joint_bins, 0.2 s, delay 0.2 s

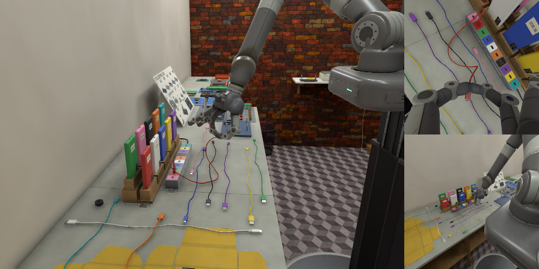R joints 60 50 32 124 -39 4 38, 518 -166 917, 35 19 -92, 73 -67 14, 0, tips 0 -15 158, 30 122 159, 0 4 161, -30 125 156. Torso joints 905. Base. Camera 583 951 1338, 0 -94 -34, -100 1 -1

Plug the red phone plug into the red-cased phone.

107 127 124 141 182 68 152 1 128 128 128 128 128 128 128 128 128 128 128 128 128 128 128 128
